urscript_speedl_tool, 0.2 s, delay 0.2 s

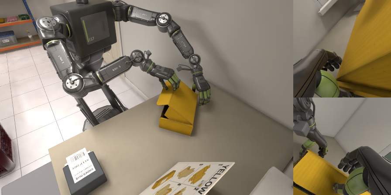R 126 487 616, 39 91 -13, 87 -41 -27, 34, tips 14 20 125, 21 69 126, 4 70 125, -13 69 122, -27 72 109. L 293 609 651, 4 98 -17, -28 17 95, 67, tips 15 -6 124, 21 -87 125, 4 -88 125, -13 -88 122, -27 -90 109. Base. Camera 1460, 0 67 74, 100 0 0

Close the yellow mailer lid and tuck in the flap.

speedl(in_tool([0.000, 0.000, 0.000, 0.00, 0.00, 0.00]), a=5) # right
rq_move(177) # right
set_thumb([0.000, 0.000, 0.000]) # right
set_index([0.000, 0.000, 0.000]) # right
set_middle([0.000, 0.000, 0.000]) # right
set_ring([0.000, 0.000, 0.000]) # right
set_little([0.000, 0.000, 0.000]) # right
speedl(in_tool([0.000, 0.000, 0.000, 0.00, 0.00, 0.00]), a=5) # left
rq_move(80) # left
set_thumb([0.000, 0.000, 0.000]) # left
set_index([0.000, 0.000, 0.000]) # left
set_middle([0.000, 0.000, 0.000]) # left
set_ring([0.000, 0.000, 0.000]) # left
set_little([0.000, 0.000, 0.000]) # left
set_base([0.000, 0.000, 0.00])
